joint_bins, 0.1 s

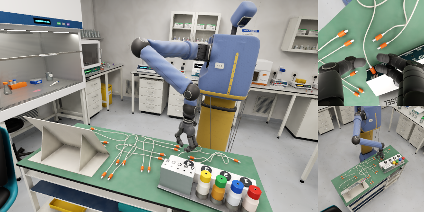R joints 96 32 -119 111 -64 -4 107, 673 -142 93, 0 0 -100, 50 86 0, 24, tips 0 -24 158, 15 22 160, -15 23 160. Torso joints 908. Base. Camera 1546 7 718, -86 -33 -38, -38 92 6

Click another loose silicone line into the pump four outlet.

125 127 129 129 128 125 153 41 128 128 128 128 128 128 128 128 128 131 128 128 128
